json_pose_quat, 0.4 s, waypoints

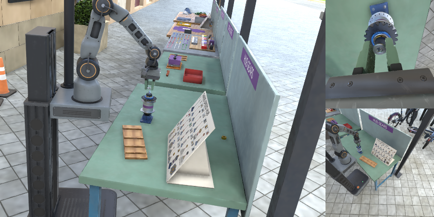R 380 35 1052, 0 -2 -100, -98 22 0, 23. Base. Camera 227 -1645 1617, 13 92 -37, 99 -10 11
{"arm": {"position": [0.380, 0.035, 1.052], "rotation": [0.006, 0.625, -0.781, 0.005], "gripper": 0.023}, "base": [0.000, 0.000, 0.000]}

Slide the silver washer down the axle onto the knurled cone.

{"arm": {"position": [0.389, 0.080, 1.043], "rotation": [0.002, 0.665, -0.747, 0.001], "gripper": 0.018}}
